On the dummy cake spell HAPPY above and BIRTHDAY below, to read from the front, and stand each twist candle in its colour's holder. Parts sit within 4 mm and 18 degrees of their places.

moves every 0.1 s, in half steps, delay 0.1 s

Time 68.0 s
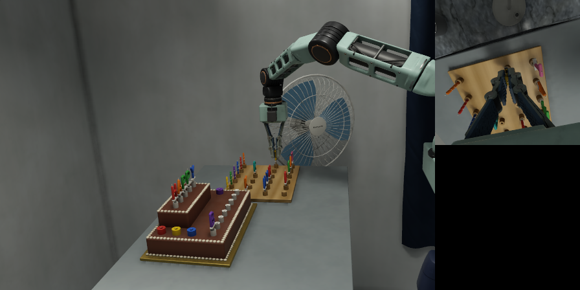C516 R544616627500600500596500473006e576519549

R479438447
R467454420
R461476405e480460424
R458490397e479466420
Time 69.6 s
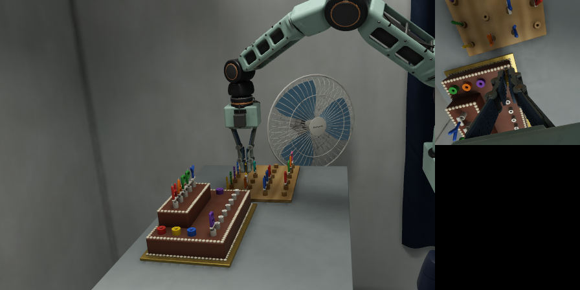C516 R511603547500600501596500473006e572497495

R458494397
R458496397
R458496397e498516450
R460496399
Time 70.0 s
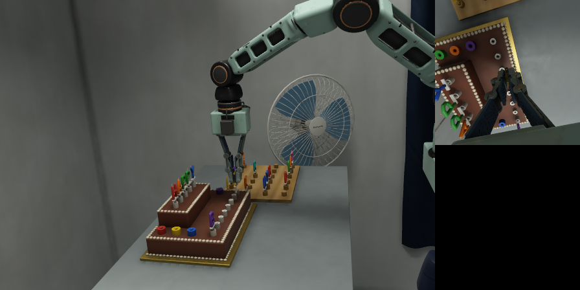C516 R501602522500600501596500473006e572499481

R460496399
R463496405
R464498413498502500500
R468502424
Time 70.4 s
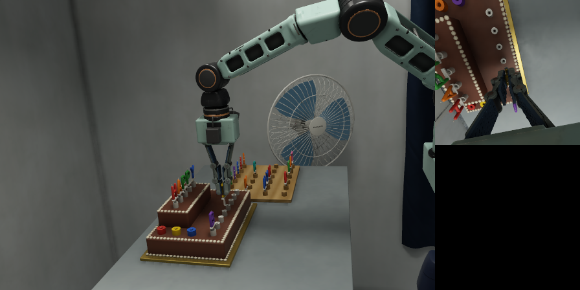C516 R492601501500600500596500472006e571503473

R477510443
R487518466
R494522485
R497514496
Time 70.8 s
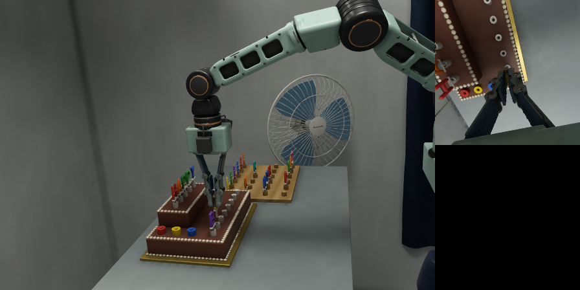C516 R489605492500600500596500472006e570507471

R500504502
hold
hold
hold
R500504500
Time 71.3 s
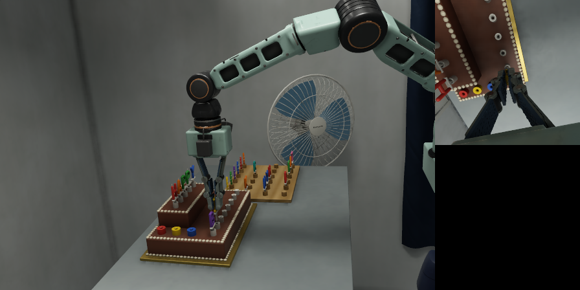C516 R489605492500600500596500472006e570507471

R500506500
R500510500
R500512500
R500512500
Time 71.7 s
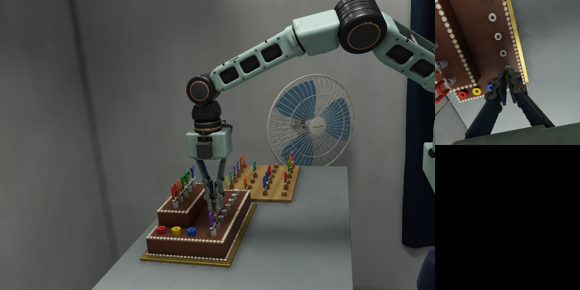C516 R489607492500600500596500472006e569508471

R500510500
R500512500
R500514500
R500512500
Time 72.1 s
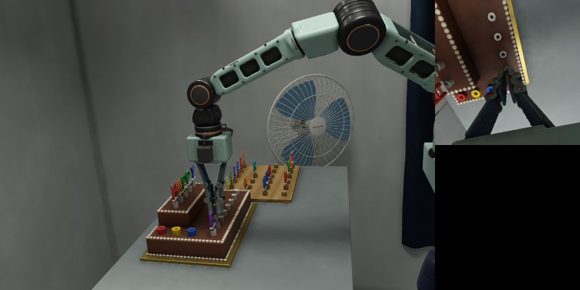C516 R489609492500600500596500472006e569509471

R500512500
R500510500
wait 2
R500500500
hold
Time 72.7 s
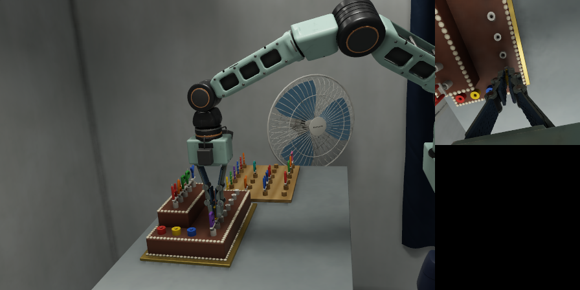C516 R489610492500600500596500472006e568509471

hold
hold
R500500500500500500518
hold
hold
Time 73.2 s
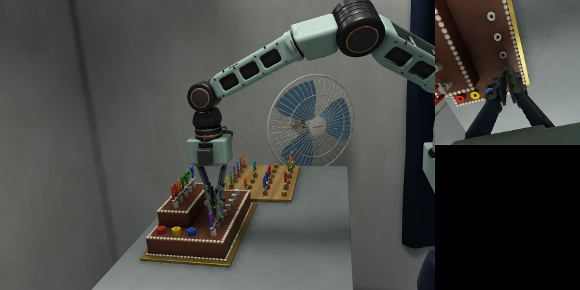C516 R489610492500600500596500472007e568509471

hold
hold
hold
R500492500
R500470500
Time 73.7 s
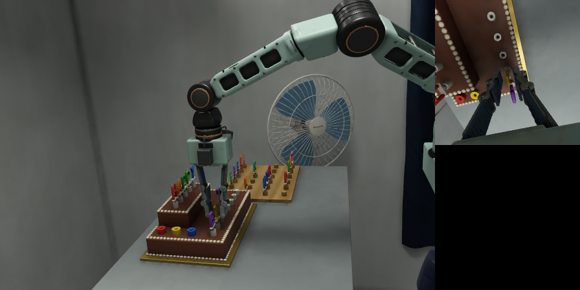C516 R489610492500600500596500472024e568509471

R503446508
R509426529
R517432556
R523456581
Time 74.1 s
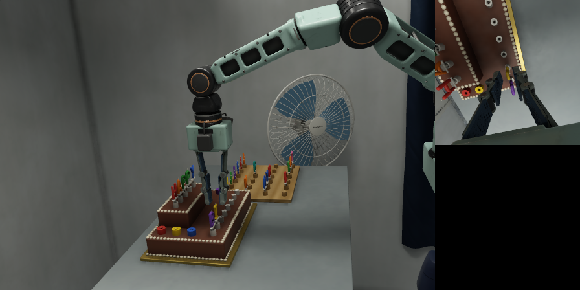C516 R490600495499600500596501472024e571504472

R527482597
R528500601
R528510599
R530514599502498500500e493498535
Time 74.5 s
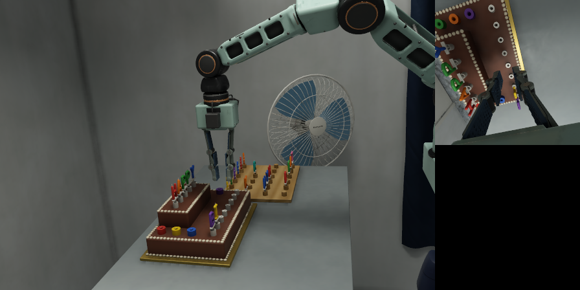C516 R496594517500600500596500472024e572498484

R530516599e491502536
R530516599
R528516601
R528514599
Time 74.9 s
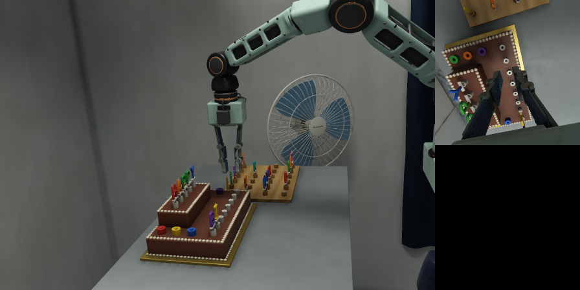C516 R502597536500600500596500473024e571498490

R527514597
R530514599
R530516603
R528514599500500500500
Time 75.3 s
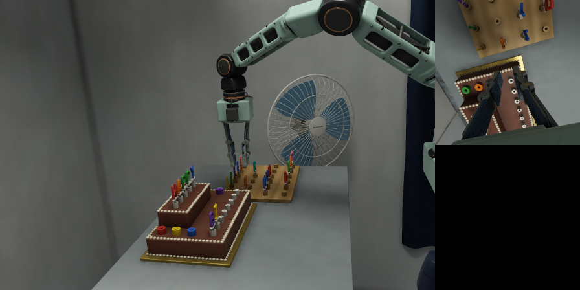C516 R508601558500600500596500473024e569500502

R528514599e491526558
R528514601
R530516599
R530514599
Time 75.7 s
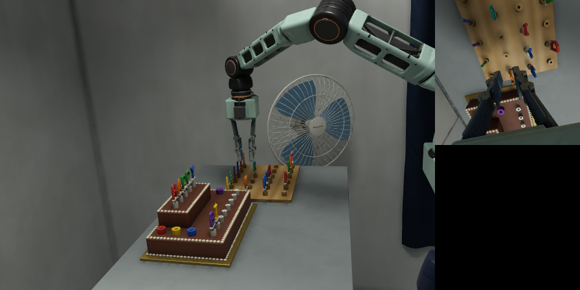C516 R515604580500600500596500473024e568505516

R529514595
R523516581
R518520564
R513522543
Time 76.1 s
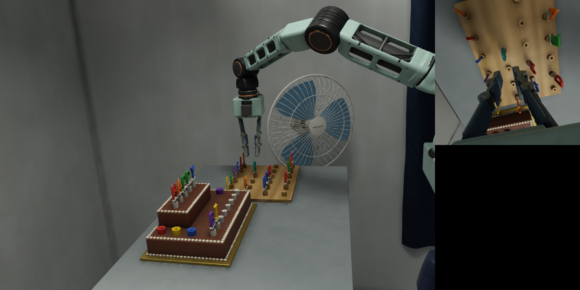C516 R521607600500600500596500473024e568512531

R508518523
R501508508
hold
hold
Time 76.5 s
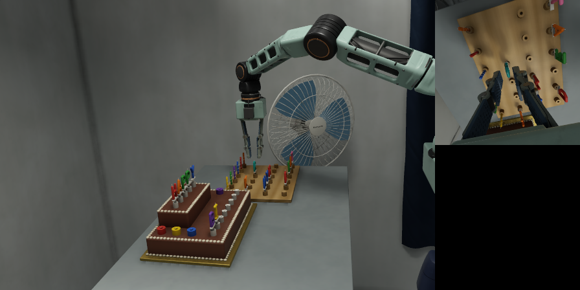C516 R523611606500600500596500473024e569516536

R500524500
R500548500
R500550500
R500536500
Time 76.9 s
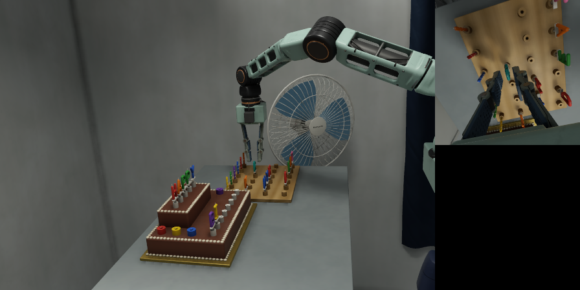C516 R523616606500600500596500473024e568518536

R500520500
R500510500
hold
hold
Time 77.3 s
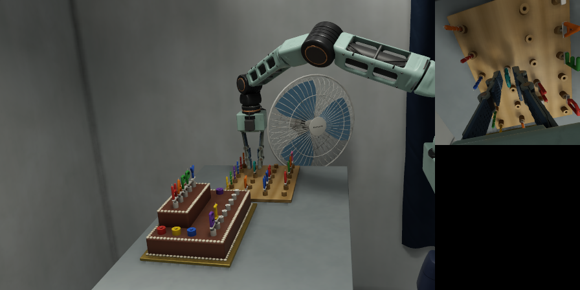C516 R523621606500600500596500473024e567520537

R498500498500500500476
hold
R500500500
hold
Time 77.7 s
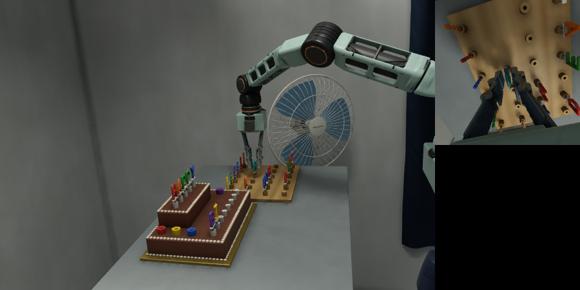C516 R522621606500600500596500473007e567520537

hold
hold
R500498500
R500480500
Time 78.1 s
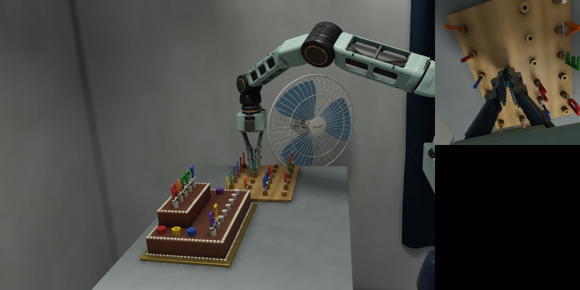C516 R523621606500600500596500473006e567520537

R500460498
R496436486e503470477
R491424467
R483436440
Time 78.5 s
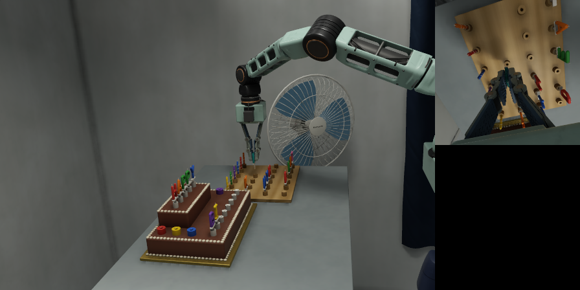C516 R522611604500600500596500473006e568516534

R477456419
R473476407
R470488401
R472496399
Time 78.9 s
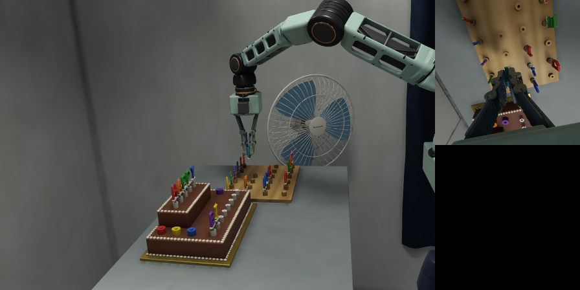C516 R517602586500600501596500473006e568506521

R472498399
R472498399
R470498401e500492437
R470498401
